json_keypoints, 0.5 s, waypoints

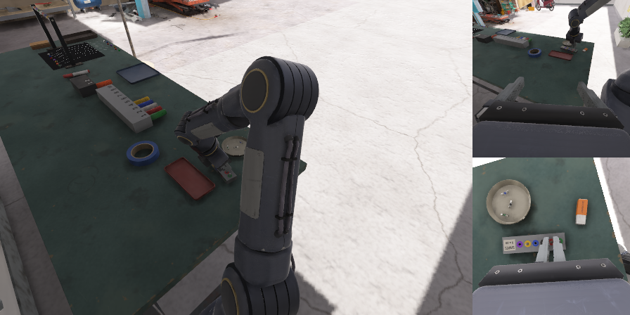R 354 -495 51, -16 -41 -90, -93 36 0, 8. L 420 69 236, 20 -89 -40, -98 -18 -10, 110. Camera 19 -68 630, 40 -58 -70, -82 -57 0
{"right": {"points": [373.4, -446.1, 158.3, 367.3, -500.5, 50.6, 341.6, -490.5, 50.5]}, "left": {"points": [395.7, 176.4, 284.8, 356.5, 57.7, 230.0, 483.7, 80.9, 243.0]}}

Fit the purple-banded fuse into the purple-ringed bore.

{"right": {"points": [354.8, -445.2, 158.5, 351.2, -495.3, 48.5, 324.3, -484.9, 48.5]}, "left": {"points": [395.4, 176.7, 284.9, 356.2, 58.0, 230.2, 483.5, 81.2, 243.3]}}
